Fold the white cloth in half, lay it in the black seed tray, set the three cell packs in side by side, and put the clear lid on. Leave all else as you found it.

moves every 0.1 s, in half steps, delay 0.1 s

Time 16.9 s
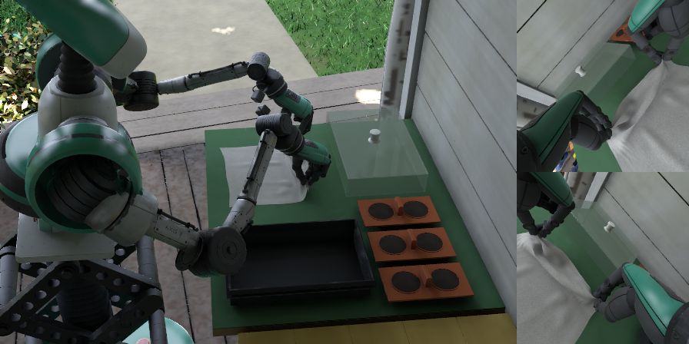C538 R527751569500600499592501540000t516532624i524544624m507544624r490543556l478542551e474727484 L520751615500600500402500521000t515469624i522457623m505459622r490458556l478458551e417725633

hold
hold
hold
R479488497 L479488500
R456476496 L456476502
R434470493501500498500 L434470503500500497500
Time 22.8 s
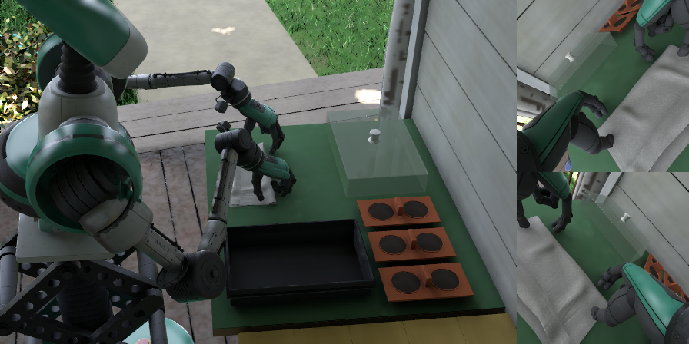C538 R504760566500600500591500540041t515519624i524574625m506574625r490540566l478539559e464736476 L498760616500600500402500520040t515481624i523426626m506426626r490460566l478461560e393722639

L500510500500502500500
hold
hold
hold
Rt501504500i500495500m500496500 Lt500496501i500506500m500506500
hold
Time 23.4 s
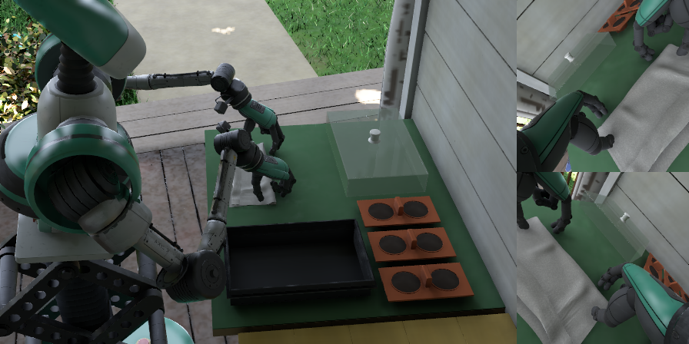C538 R504760566500600500592500540040t515519624i524574625m506574625r490540566l478539559e465736476 L498760616500600500402499520040t515481624i523426626m506426626r490460566l478461560e394722639

Ri500495500m500496500 Lt500495500i500506500
Ri500495500m500496500 Lt500494500i500506500m500506500
R503512500t501504500i500495500m500496500 L502512501t500493500i500506500m500506500
Rt501501500i500495500m500496500 Lt500498500i500506500m500506500
Rt501499500i500495500m500496500 Li500506499m500506499
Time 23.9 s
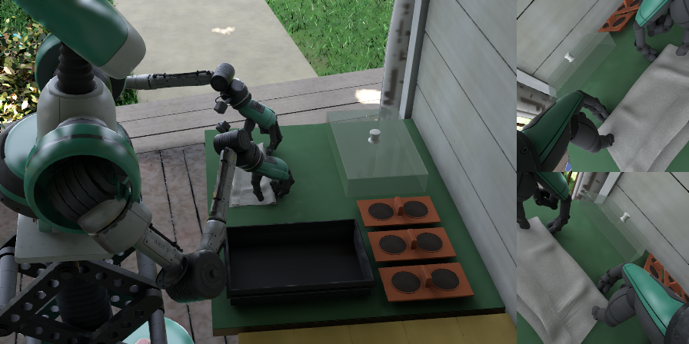C538 R503760566499600500592500540031t514520624i524565625m506567625r490540566l478539559e465736476 L498759616499600501402499520027t514479625i523437626m506436626r490460566l478461560e394722639

Ri500495500m500496500 L503512503498500499500i500506499m500506499
Ri500495500m500496500 Li500506500m500506500
Ri500495500m500496500 L502512501m500505500
Ri500494500m500496500 Li500504500m500505500
Ri500494500m500496500 Li500506500m500505500
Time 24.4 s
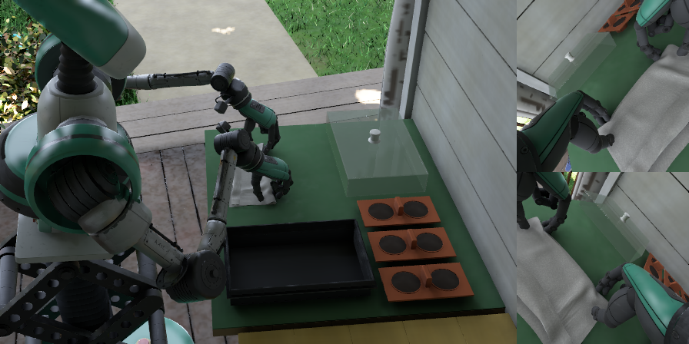C538 R504760566500600500592500540026t515519624i524559626m506562625r490540566l478539559e465736476 L498760616499600500402499520021t515480625i523444626m506444625r490460566l478461560e394722639

Ri500494500m500495500 Li500506500m500505500
Ri500494500 Li500506499m500505500
Ri500493499m500495500 Li500507498m500505500
Ri500493498m500495500 Lt500491499i499504499m500501499
Rm500495500 Lt501483497i498505498m499503497r500500498l501499498
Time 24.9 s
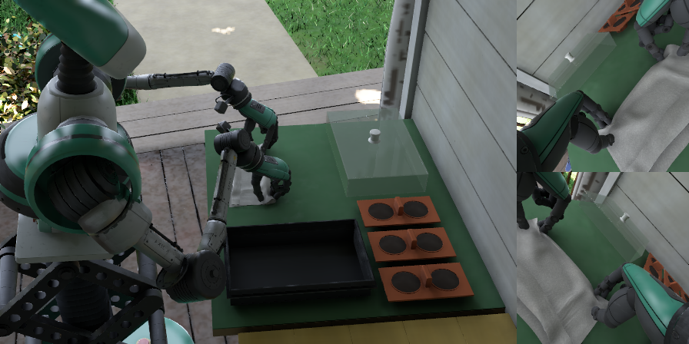C538 R504760566500600500592500540018t515519624i524549625m506554625r490540566l478539559e465736476 L498760616499600500402499520014t515480625i524452625m507451625r490460566l478461560e394722639

Rm500495500 Lt502477495i497507497m499506496r500500497
Rm500495500 Lt502476495i498508497m499507497l501499497
Rt501502501i500501501m500497500 Lt502481495m500506498r500500497l501500497
Rt501510500i499499500m499498499r500500499 Lt502483495i499504498r500500497
Rt502517498i497495498m499495497r500500497l501500497 Lt501483495m499506498l500500498
